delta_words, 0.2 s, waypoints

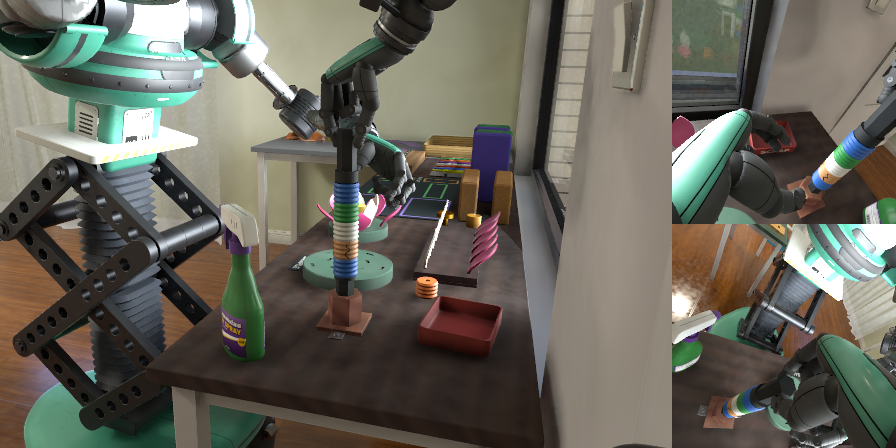R 18 94 751, 0 100 1, -81 -1 59, 7, tips 13 32 123, 16 64 125, 7 45 63, -10 43 56, -22 42 51. L 57 194 850, -31 60 -73, -92 -1 39, 55, tips 15 -12 124, 23 -82 125, 6 -82 125, -10 -40 66, -21 -39 60. Base. Camera 370, 0 28 96, 100 -2 0

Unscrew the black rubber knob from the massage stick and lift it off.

R left 1 near 1 tipnear 1 ccw 10 tipleft 1 close 7t508539479i507459476m500500500r500499500l500500500 L left 1 down 1 open 1t500500500i500500500m500500501r500500500l500500501 B500500500
